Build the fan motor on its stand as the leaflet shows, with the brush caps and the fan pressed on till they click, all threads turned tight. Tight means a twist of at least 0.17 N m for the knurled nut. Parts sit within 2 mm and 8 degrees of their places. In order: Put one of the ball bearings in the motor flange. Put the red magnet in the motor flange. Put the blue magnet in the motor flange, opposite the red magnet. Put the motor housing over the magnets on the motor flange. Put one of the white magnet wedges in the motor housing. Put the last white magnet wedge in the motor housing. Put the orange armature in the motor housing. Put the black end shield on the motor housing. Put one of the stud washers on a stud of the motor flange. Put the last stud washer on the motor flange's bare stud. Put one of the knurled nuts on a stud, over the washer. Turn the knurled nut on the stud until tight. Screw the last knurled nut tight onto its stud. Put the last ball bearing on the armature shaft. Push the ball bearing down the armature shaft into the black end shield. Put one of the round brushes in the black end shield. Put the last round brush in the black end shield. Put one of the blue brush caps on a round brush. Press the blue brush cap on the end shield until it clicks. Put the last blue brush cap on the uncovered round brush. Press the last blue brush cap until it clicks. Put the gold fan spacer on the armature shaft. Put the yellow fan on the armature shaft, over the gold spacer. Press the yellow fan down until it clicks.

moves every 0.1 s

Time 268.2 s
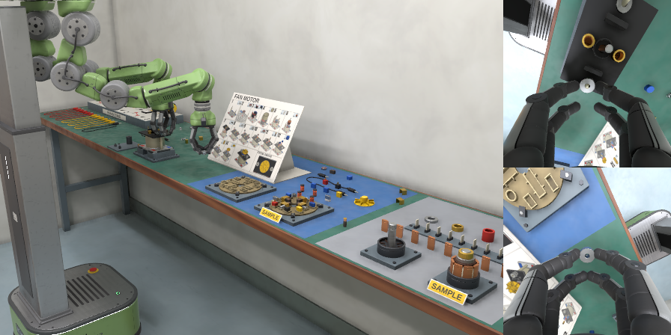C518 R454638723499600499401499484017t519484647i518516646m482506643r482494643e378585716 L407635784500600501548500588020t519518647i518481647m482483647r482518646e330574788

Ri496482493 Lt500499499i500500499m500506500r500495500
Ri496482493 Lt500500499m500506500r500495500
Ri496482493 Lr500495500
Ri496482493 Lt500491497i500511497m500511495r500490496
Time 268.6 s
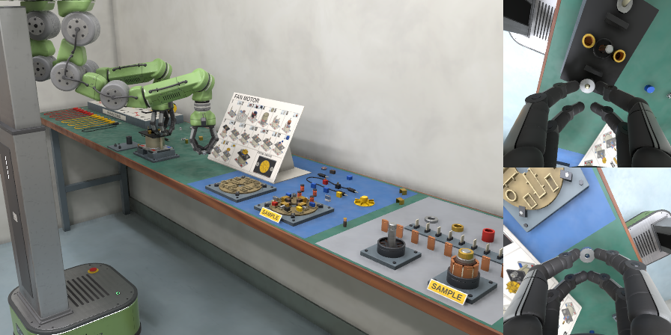C518 R454638723499600499401499484017t519484647i518516646m482506643r482494643e378585716 L407635784500600500548500587021t519518647i518481646m482489647r482513647e330574788

Ri496482493 Lt500474488i500533483m500531480r500470482
Ri496482493 Lt500462476i500548465m500544462r500457464
Ri496482493 Lt500459471i500551458m500543459r500457460
Ri496482493 Li500551459m500542461r500457462
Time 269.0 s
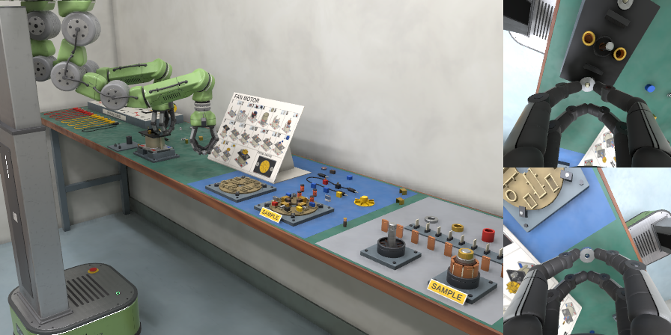C518 R454638722499600499401499484017t519484647i518516646m482506643r482494643e378585716 L408635784500600500548500587012t518514645i518486645m482497642r482506643e330574788

Ri496482493 Lt501461473i500549460
Ri496482493 Lt501462474
Ri496482493
Ri496482493 L495499502500501501500
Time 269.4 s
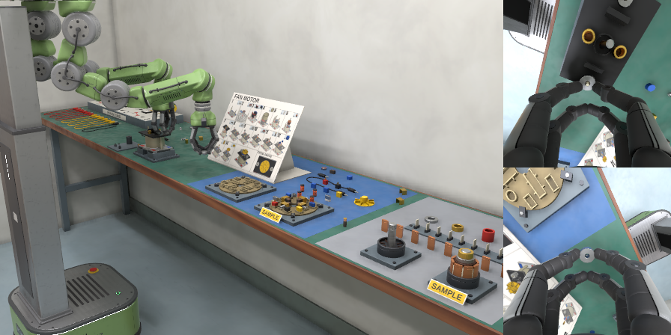C518 R454638722499600499401499484017t519484647i518516646m482506643r482494643e378585716 L408635784500600500549500587011t518514645i518486645m482497642r482506643e330574788

Ri496482493 L493499502500507501500
Ri496482493 L491499502501513501500
Ri496482493 L490499502501516500500
Ri496482493 L491500502501516501500
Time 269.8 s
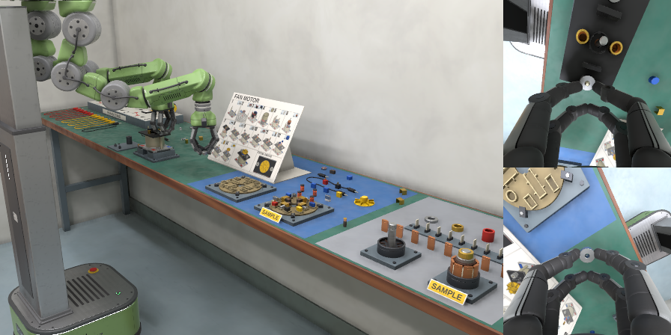C518 R454638722499600499401499484017t519484647i518516646m482506643r482494643e378585716 L407635783500600500561500579011t519514645i518486645m482497642r482506643e329575788

Ri496482493 L492501503501511501500
Ri496482493 L492501504501505501500
Ri496482493
Ri496482493
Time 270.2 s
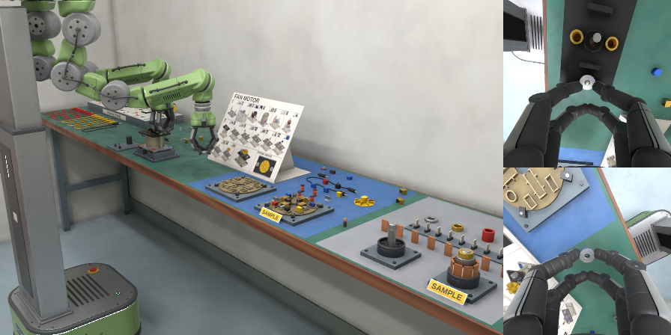C518 R454638722499600499401499484017t519484647i518516646m482506643r482494643e378585716 L407635783501600500568500573011t519514645i518486644m482497642r482506643e329575787

Ri496482493 L493502504t499463475i500547463m500541464r500459465
Ri496482493 L495502502t499466478i500544467m500538468r500462469
Ri496482493 L496502501t499474486i500535479m500530479r500470480
Ri496482493 Lt500491496i500513495m500511494r500488495
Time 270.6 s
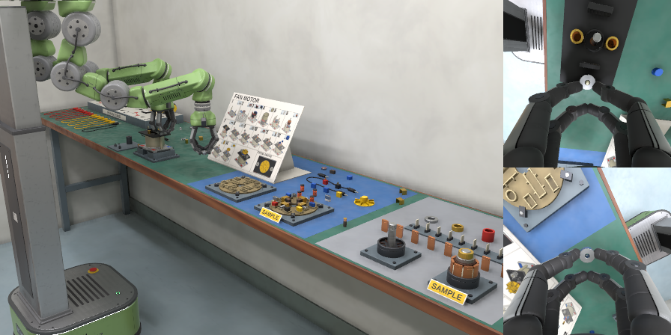C518 R454638723499600499401499484017t519484647i518516646m482506643r482494643e378585716 L407635783500600500568500573011t519514645i518486645m482497643r482506643e329575787

Ri496482493 Lt501500500i500500501m500501500r500499500
Ri496482493 Lt501501500i500499500m500499500r500501500
Ri496482493 Lt501501499i500499499m500499499r500501499
Ri496482493 Lt500500499i500499499m500499499r500501499
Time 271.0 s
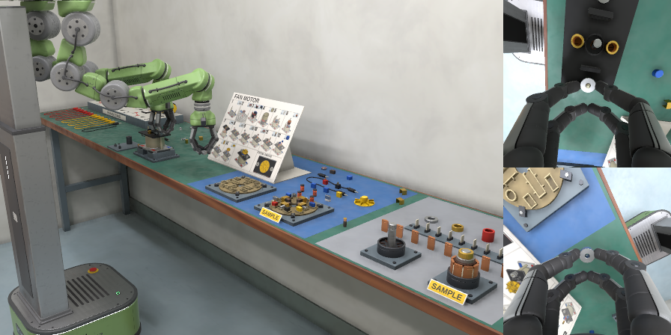C518 R454638723499600499401499484017t519484647i518516646m482506643r482494643e378585716 L406635783499600501568500573019t519518646i518483645m482494643r482509643e329575787

Ri496482493 Lt500501499i500499499m500498499r500502499
Ri496482493
Ri496482493 Lm500499500r500501500
Ri496482493
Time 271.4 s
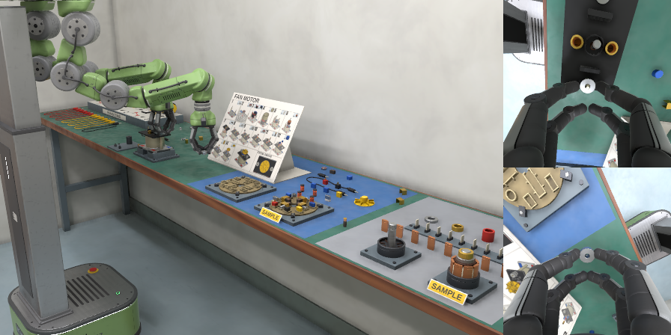C518 R454638723499600499401499484017t519484647i518516646m482506643r482494643e378585716 L406635783499600501569500573021t519519645i518482645m482493643r482510643e329575787

Ri496482493
Ri496482493 L498499501
Ri496482493
Ri496482493
Ri496482493 L499499500
Ri496482493
Ri496482493 Lt500499500
Ri496482493 Lt499501502i500499502m500495504r500505504
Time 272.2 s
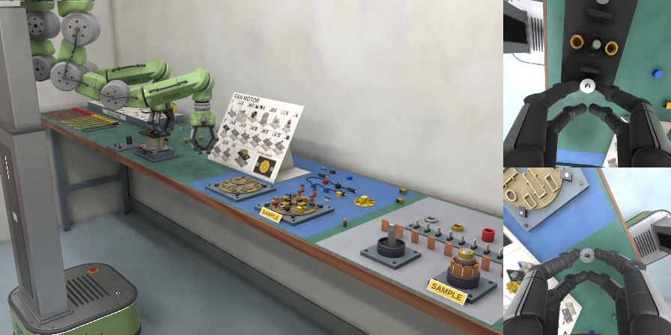C518 R454638723499600499401499484017t519484647i518516646m482506643r482494643e378585716 L406635783499600501569500573021t519519645i518481645m482493643r482510643e329575787

Ri496482493 Lt499499502i500501502m500497504r500503504
Ri496482493 Lt499498501i500502501r500500502
Ri496482493 Lt500495500i500504500r500496500
Ri496482493 Lt500495500i500505500m500501500
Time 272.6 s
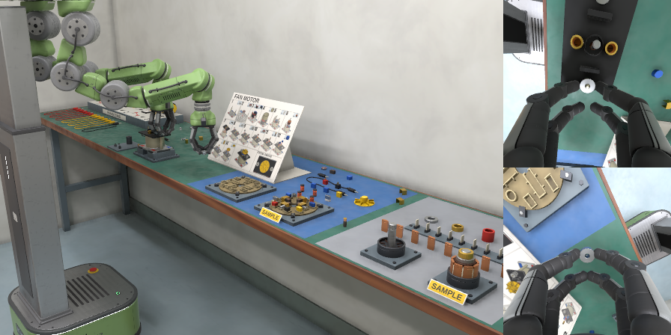C518 R454638723499600499401499484017t519484647i518516646m482506643r482494643e378585716 L406635783499600501569500573019t518518647i518482647m482489647r482512646e329575787

Ri496482493 Lt500494498i500509497m500509497r500492497
Ri496482493 Lt500483492i500525488m500524487r500478488
Ri496482493 Lt500473485i500538477m500535476r500467478
Ri496482493 Lt500471484i500540475m500534475r500467477
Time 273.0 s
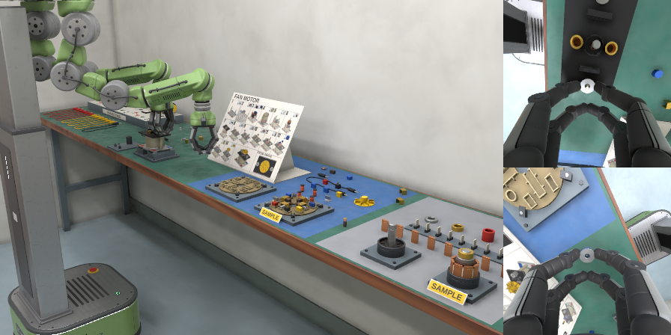C518 R454638723499600499401499484017t519484647i518516646m482506643r482494643e378585716 L406635783499600501569500573016t518516646i518484646m482495644r482506644e329575787

Ri496482493 Lt500471484i500540475m500534476r500467477
Ri496482493
Ri496482493
Ri496482493
Ri496482493 L498498500500501500500
Ri496482493 L498498499500507500500
Ri496482493 L497499498500513500500
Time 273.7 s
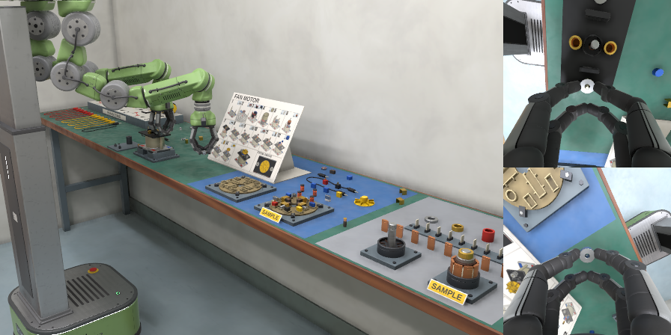C518 R454638723499600499401499484017t519484647i518516646m482506643r482494643e378585716 L406635783499600501572500570014t518515646i518484646m482496644r482506643e329575787

Ri496482493 L496499498500517500500
Ri496482493 L496499499500517500500
Ri496482493 L497499499500511500500
Ri496482493
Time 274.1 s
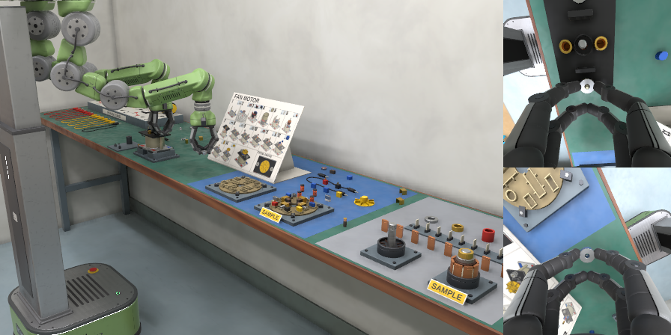C518 R454638723499600499401499484017t519484647i518516646m482506643r482494643e378585716 L405635783500600501585500553014t519515646i518484646m482496644r482506643e328576787

Ri496482493
Ri496482493
Ri496482493 L498499500500502500500
Ri496482493 L497499500500508500500
Ri496482493 L496499499500514500500
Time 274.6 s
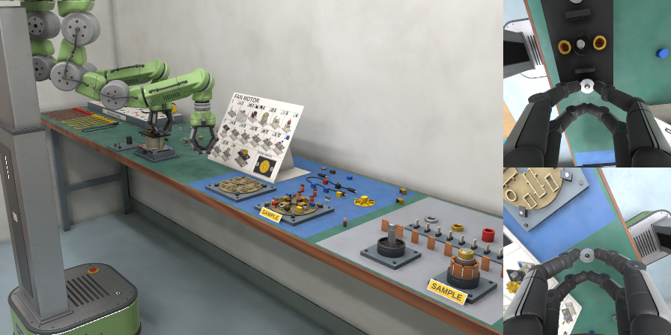C518 R454638723499600499401499484017t519484647i518516646m482506643r482494643e378585716 L405635783500600501587500549014t519515646i518484646m482496644r482506643e328576787

Ri496482493 L496499499500517500500
Ri496482493 L496499499500517500500
Ri496482493 L497499499500512500500
Ri496482493
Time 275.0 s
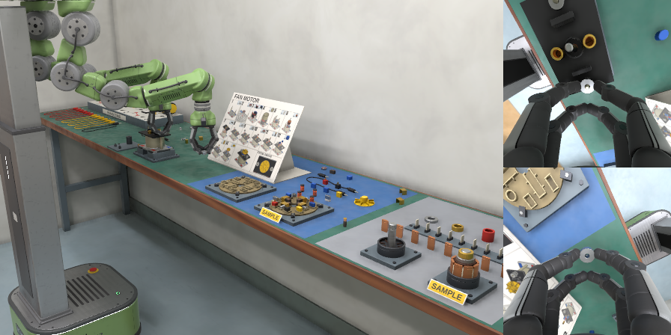C518 R454638723499600499401499484017t519484647i518516646m482506643r482494643e378585716 L404635782500600501595500531015t520515646i518484646m482496644r482506643e327577787

Ri496482493
Ri496482493
Ri496482493
Ri496482493 L498499500500504500500
Ri496482493 L497499500500507500500
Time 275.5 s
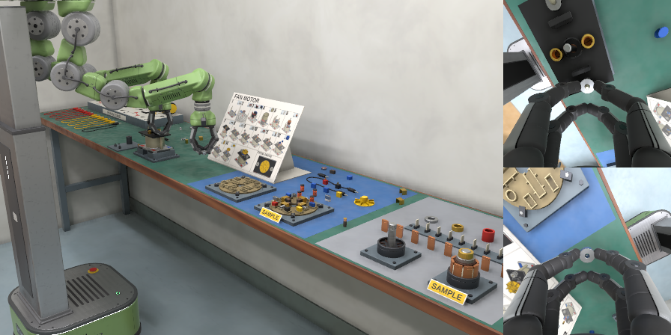C518 R454638723499600499401499484017t519484647i518516646m482506643r482494643e378585716 L404635782499600501596500527015t520515646i518484646m482496644r482506643e327578787

Ri496482493 L497499500500509500500i501540475
Ri496482493 L497499500500508500500i502540476
Ri496482493 L498499500500506500500i502540475
Ri496482493 Li502540475
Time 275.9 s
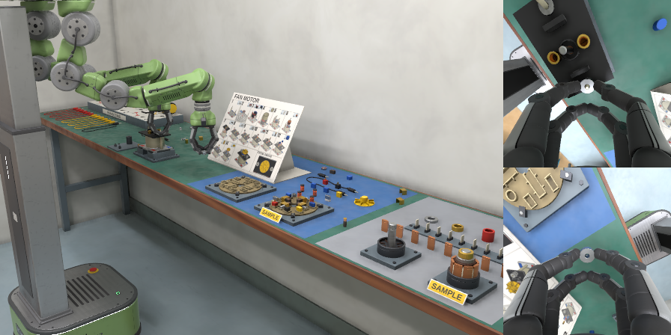C518 R454638723499600499401499484017t519484647i518516646m482506643r482494643e378585716 L404635782499600501598500519015t520515646i518484646m482496644r482506643e327578787

Ri496482493 Li502540475
Ri496482493 Li502540475
Ri496482493 Lt498478489i502532483m500526483r500474484
Ri496482493 Lt499492497i501512496m500510496r500490496
Ri496482493 Lt500501500i500500501m500499500r500501500
Ri496482493 Lt500501500i500499500
Ri496482493 Lt500501499i500499499m500499499r500501499
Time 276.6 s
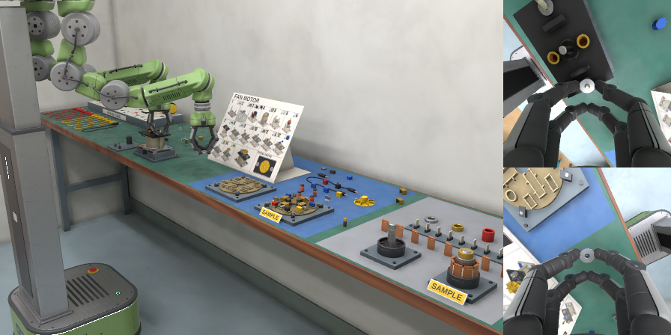C518 R454638723499600499401499484017t519484647i518516646m482506643r482494643e378585716 L404635782499600501598500518019t520517647i518482647m482494645r482508644e327578787

Ri496482493 Lt500502499i500499499m500499499r500501499
Ri496482493 L498499500500500499500t500503500i500498500m500497500r500503500
Ri496482493 Li500498500m500498500
Ri496482493 Lt500500501
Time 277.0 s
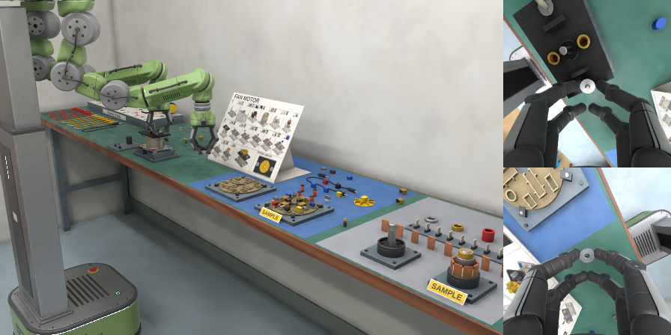C518 R454638723499600499401499484017t519484647i518516646m482506643r482494643e378585716 L403635782500600501598500518024t520520646i518480646m482492644r482510644e326578787

Ri496482493 Lt499499500i500500499m500492501r500506501
Ri496482493 Li500501500m500490502r500507502
Ri496482493 Lt499500500m500491502r500507502
Ri496482492 Lt499500500
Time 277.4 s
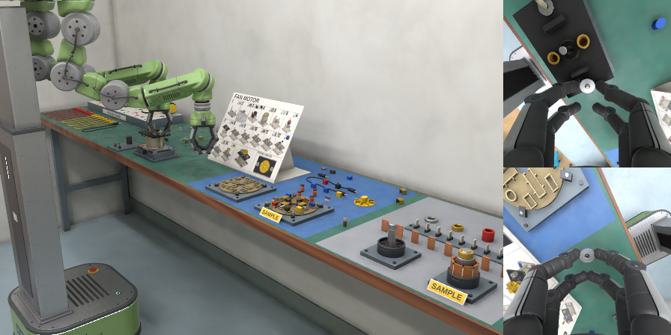C518 R454638723499600499401499484017t519484647i518516646m482506643r482494643e378585716 L404635782500600501598500518023t519519646i518480646m482482646r482517646e326578787

Ri496482492
Ri496482493
R498498502i496483493 L499497500m500499500r500501500
R495496513500498500500i496483493 L499486500500497500500
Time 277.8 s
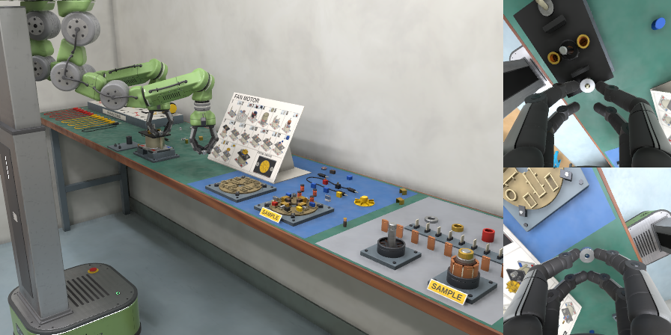C518 R454638723499600499401499484017t519484647i518516646m482506643r482494643e378585716 L404635782500600501598500518023t519519646i518480646m482481646r482518646e327578787

R492492527500497500500i496483493 L497475503500494500500
R488490543500496500500i496483493 L489470516500491500500
R483488554500494500500i496483493 L479472532500489500500
R476488558500493500500i496483493e498497508 L471482545500487500500e478502513
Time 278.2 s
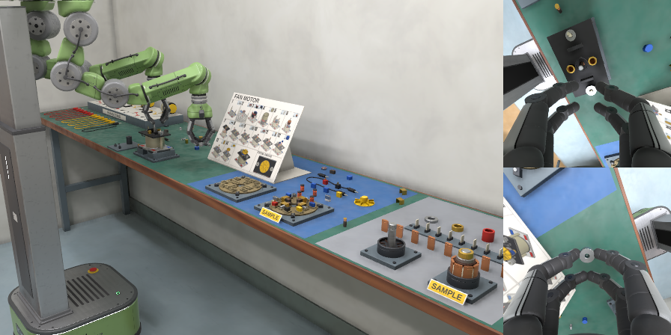C518 R448634742499600499403499477017t519484647i518516646m482506643r482494643e376584719 L398623791501600501595499532023t519519646i518480646m482481646r482519646e323573789

R470487556500493500500i496483493e489497510 L466493552500485501500
R463488551501492500500i496483493 L464501555500483501500
R459487546501491500500i496483493 L465504554500482501500
R455488543501491500500i496483493 L465508554500481501500
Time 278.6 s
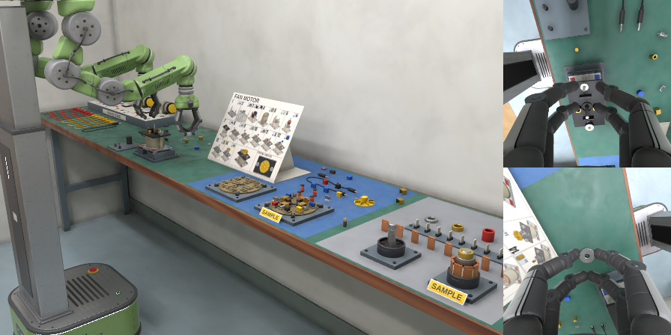C518 R433629763500600499406500465017t519484647i518516646m482506643r482494643e370583723 L384623813500600500584500554023t519519646i518480646m482481646r482519646e312575794

R455487543501491500500i496483493 L465510554501481500500
R455488544501491501500i496483493 L465512554501481500500
R455488544500490501500i496483493 L466513554501481501500
R455490544500490501500i496483493 L466513554501481501500
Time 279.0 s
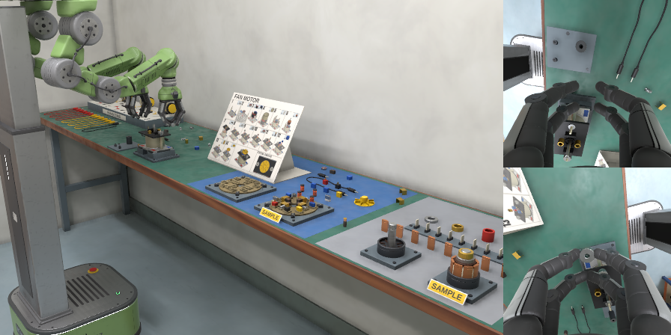C518 R414624781501600498412500453017t519484647i518516646m482506643r482494643e365581725 L370628836500600500566500575023t519519646i518480646m482481646r482519646e305578797

R455492544501491501500i496483493 L466513553501481500500
R455494544501492501500i496483493 L466513553501482500500
R455497544501492501500i496483493 L466513554501484500500
R455499544501493501500i496483493 L466513553501486501500
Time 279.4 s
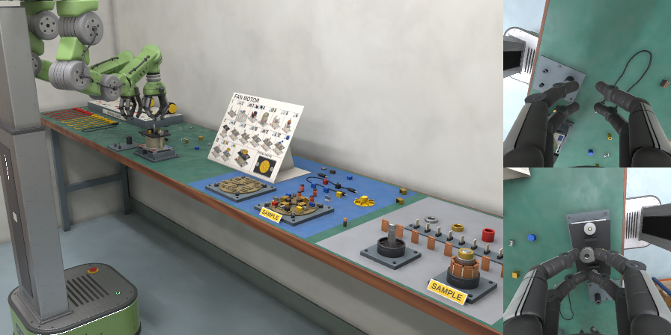C518 R395622800500600499418499443017t519484647i518516646m482506643r482494643e364581732 L355634858500600499545501589023t519519646i518480646m482481646r482519646e303580801

R457500541501494500500i496483493 L467513550501488501500
R467503532501495500500i496483493 L474511540501490500500
R479506520501496501500i496483493 L482508527501492500500
R490504509i496483493 L491504513
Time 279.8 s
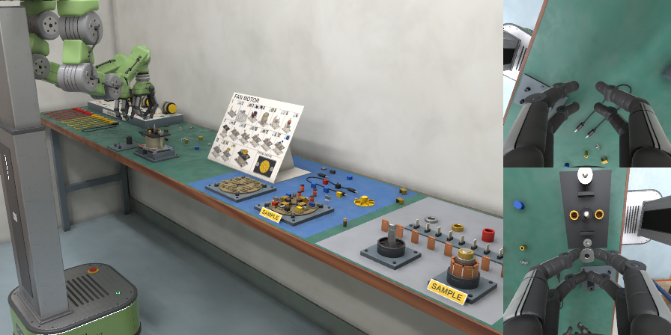C518 R382624812500600499422499437017t519484647i518516646m482506643r482494643e362582740 L346638873500600499533501595023t519519646i518480646m482481646r482519646e304582808

Ri496483493
Ri496483493 L500499499501499500500
Ri496483493 Le500510500
Ri496483493
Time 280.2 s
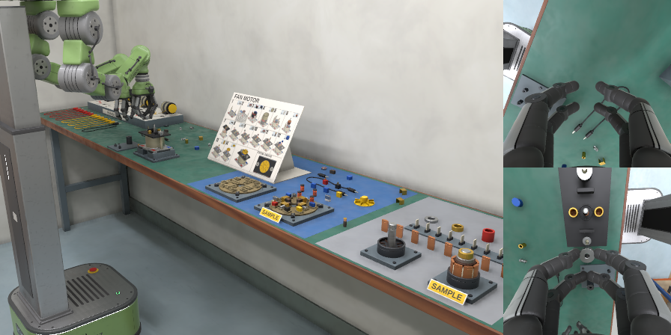C518 R382624812500600499422499437017t519484647i518516646m482506643r482494643e362582741 L346638874500600500532500595023t519519646i518480646m482481646r482519646e304583809

Ri496483493
Ri496483493
Ri496483493
R500500497i496483493 L500499498
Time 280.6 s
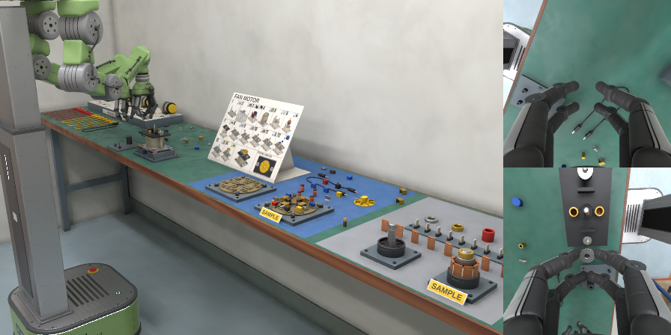C518 R382624812500600499422499437017t519484647i518516646m482506643r482494643e362582741 L346638874500600500532500595023t519519646i518480646m482481646r482519646e304583809

R501500496i496483493 L501500497
Ri496483493
Ri496483493
Ri496483493
Ri496483493
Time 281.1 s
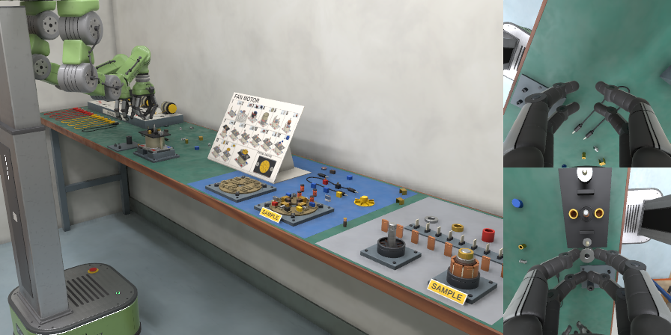C518 R383624812500600499422499437017t519484647i518516646m482506643r482494643e362582740 L346639873500600500532500595023t519519646i518480646m482481646r482519646e304584809

R499502499i496483493 Le500494500
R500508498i496483493
R500513497i496483493
R501514497i496483493
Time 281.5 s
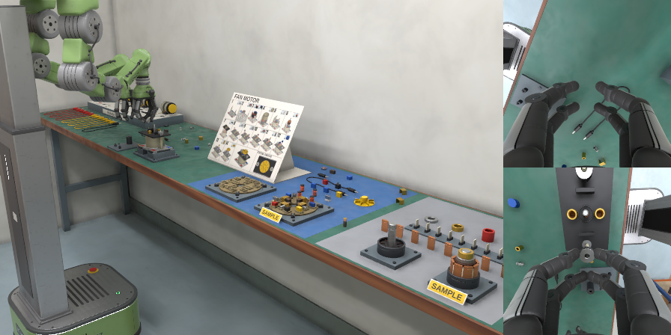C518 R383628811500600499422499437017t519484647i518516646m482506643r482494643e362584740 L346639873500600500532500595023t519519646i518480646m482481646r482519646e304582809

R501511498i496483493
R500507498i496483493
R500504498i496483493
R499502499i496483493
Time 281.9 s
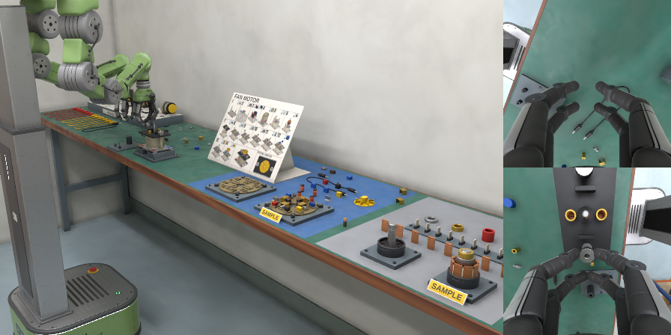C518 R383631811500600499422499437017t519484647i518516646m482506643r482494643e362586739 L346639873500600500532500595023t519519646i518480646m482481646r482519646e304582809

R500501499i496483493
R500500499i496483493
Ri496483493
Ri496483493
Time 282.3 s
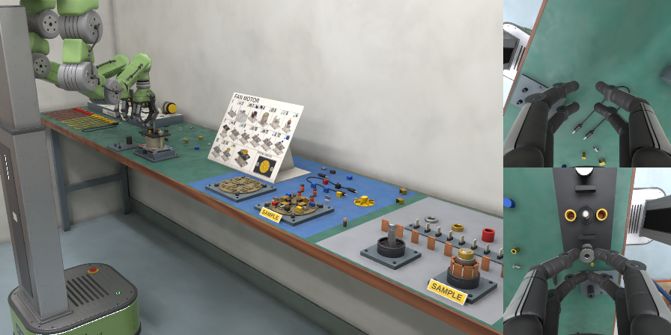C518 R383632811500600499422499437017t519484647i518516646m482506643r482494643e362586739 L346639873500600500532500595023t519519646i518480646m482481646r482519646e304582809

Ri496483493
R499501499i496483493
R499504499i496483493
R500506499i496483493
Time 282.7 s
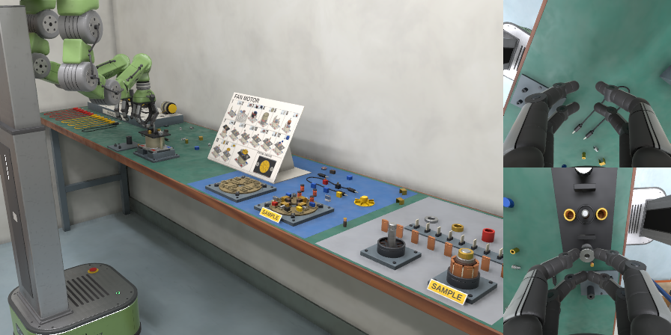C518 R383633811500600499422499437017t519484647i518516646m482506643r482494643e362586739 L346639873500600500532500595023t519519646i518480646m482481646r482519646e304582809

R500506499i496483493
R500504499i496483493
Ri496483493
Ri496483493
Ri496483493
Ri495483493
Rt500507498i497490497m500497499r500503499
Rt500501500i500499500m500499500r500501500
Rt500499500i500501500m500501500r500499500
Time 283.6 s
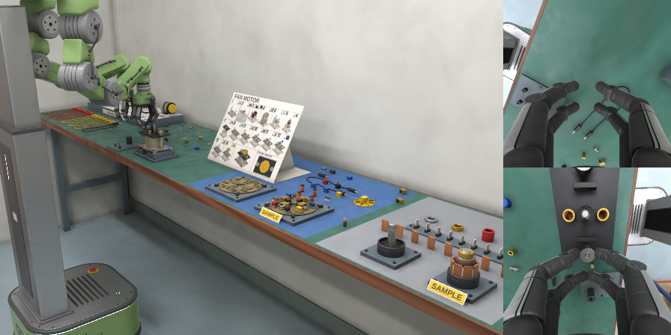C518 R383634811500600500422500437019t519483647i518518647m482507643r482493644e362587739 L346639873500600500532500595023t519519646i518480646m482481646r482519646e304582809

Rt500498500i500501500m500502500r500498500
Ri500501500m500502500r500498500
Rt500498500i500502500m500503500r500497500
Ri500503500
hold
Ri500500499m500506502r500494502
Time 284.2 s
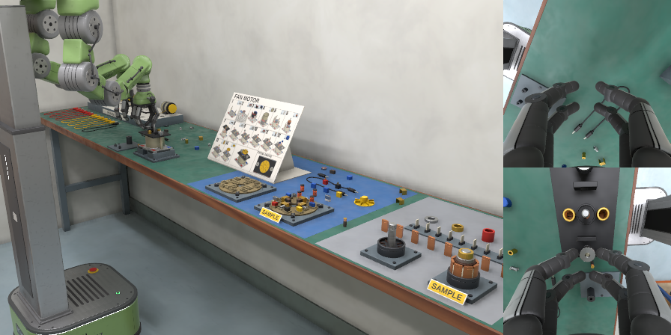C518 R383634811500600499422499437025t519480647i518521647m482510643r482490643e362587739 L346639873500600500532500595023t519519646i518480646m482481646r482519646e304582809

Rt500500499m500508502r500493502
Rm500507502r500493502
Rm500505502r500495502
R499496499
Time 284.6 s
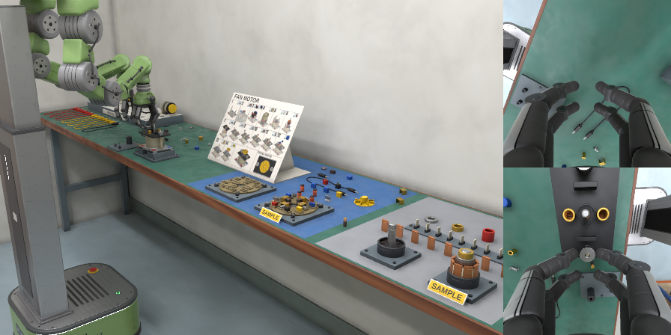C518 R383634811500600499422499437024t519480646i518520646m482518646r482482646e362587739 L346639873500600500532500595023t519519646i518480646m482481646r482519646e304582809

R499490499m500502501r500498501
R499488498500495500500
R497492497500483500500
R495498495499468500500
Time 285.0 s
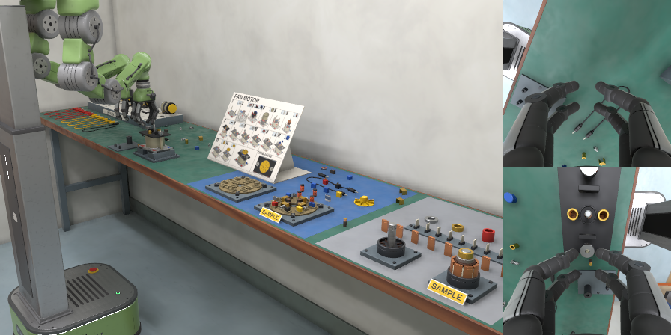C518 R382631811500600500429500430024t519480646i518520646m482519647r482481647e362585739 L346639873500600500532500595023t519519646i518480646m482481646r482519646e304582809

R495500493500453500500
R497499491500443500500t500504501i500496501m500495500r500505500
R498499489500440500500
R500499489500439500500t500505500i500496500
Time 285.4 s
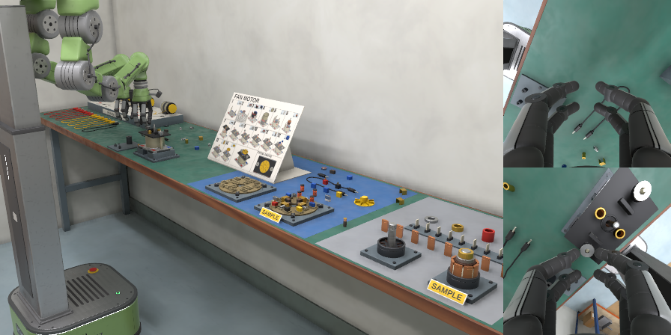C518 R381631808500600499497499400019t519483647i518518647m482516647r482484647e360582735 L346639873500600500532500595023t519519646i518480646m482481646r482519646e304582809

R502500490501439500500t500504498i500495498m500495498r500505498
R504500491501439500500t500501500i500497500m500499500r500501500
R505500491500440500500
R506499493500445500500
